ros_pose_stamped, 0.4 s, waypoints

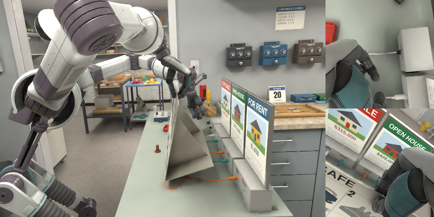R 594 -199 322, -12 2 -99, 95 -29 -12, 0, tips 22 44 152, 30 61 153, 6 62 154. L 797 23 131, 25 -61 -75, 5 -77 64, 12, tips 24 -35 133, 26 -82 136, 9 -54 93. Base. Camera 319 -1133 517, 21 95 -25, 97 -23 -5
right_pose: {position: {x: 0.5939, y: -0.1992, z: 0.3219}, orientation: {x: -0.802, y: -0.594, z: 0.042, w: 0.046}}
right_gripper: {position: 0.0000}
right_thumb: {thumb_x: 0.0220, thumb_y: 0.0440, thumb_z: 0.1520}
right_index: {index_x: 0.0296, index_y: 0.0606, index_z: 0.1531}
right_middle: {middle_x: 0.0063, middle_y: 0.0621, middle_z: 0.1535}
left_pose: {position: {x: 0.7974, y: 0.0230, z: 0.1306}, orientation: {x: 0.934, y: 0.065, z: 0.110, w: 0.334}}
left_gripper: {position: 0.0123}
left_thumb: {thumb_x: 0.0241, thumb_y: -0.0354, thumb_z: 0.1332}
left_index: {index_x: 0.0262, index_y: -0.0816, index_z: 0.1356}
left_middle: {middle_x: 0.0088, middle_y: -0.0545, middle_z: 0.0926}
base: {forward: 0.0000, left: 0.0000, turn_left: 0.000}

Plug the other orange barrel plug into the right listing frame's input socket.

right_pose: {position: {x: 0.5941, y: -0.1996, z: 0.3222}, orientation: {x: -0.802, y: -0.595, z: 0.040, w: 0.046}}
right_thumb: {thumb_x: 0.0257, thumb_y: 0.0735, thumb_z: 0.1399}
right_index: {index_x: 0.0286, index_y: 0.0424, index_z: 0.1438}
right_middle: {middle_x: 0.0070, middle_y: 0.0528, middle_z: 0.1481}
left_pose: {position: {x: 0.7973, y: 0.0230, z: 0.1312}, orientation: {x: 0.934, y: 0.064, z: 0.111, w: 0.334}}
left_gripper: {position: 0.0124}
left_thumb: {thumb_x: 0.0242, thumb_y: -0.0350, thumb_z: 0.1331}
left_index: {index_x: 0.0264, index_y: -0.0811, index_z: 0.1354}
left_middle: {middle_x: 0.0084, middle_y: -0.0546, middle_z: 0.0923}
base: {forward: -0.0001, left: 0.0000, turn_left: 0.000}
